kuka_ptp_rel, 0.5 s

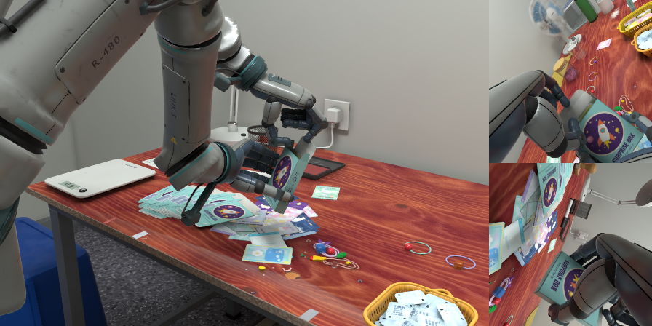R joints 137 -3 38 117 3 59 -122, 559 64 818, 86 -26 -43, 29 96 0, 72, tips 15 2 123, 21 89 123, 4 88 123, -12 88 119, -27 84 106. L joints 154 10 19 106 13 -9 -41, 596 55 888, 19 -3 -98, -78 60 -17, 5, tips 18 -29 104, 18 -65 104, 7 -33 75, -8 -30 69, -18 -31 61. Torso joints 638. Camera 101 -630 1139, 47 83 -32, 87 -49 -1

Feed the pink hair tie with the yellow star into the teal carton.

R: PTP_REL {A1 0.01, A2 0.04, A3 -0.02, A4 0.03, A5 -0.05, A6 0.00, A7 0.03}
R: GRIP(56.5)
L: PTP_REL {A1 -0.94, A2 5.23, A3 2.96, A4 -6.62, A5 -1.92, A6 -13.74, A7 -3.17}
L: SET_thumb({thumb_x -0.7, thumb_y -1.2, thumb_z -0.6})
L: SET_index({index_x 0.3, index_y -0.2, index_z 1.1})
L: SET_middle({middle_x 0.1, middle_y -1.3, middle_z 7.6})
L: SET_ring({ring_x -0.1, ring_y -1.0, ring_z 6.1})
L: SET_little({little_x -0.5, little_y 0.2, little_z 4.8})
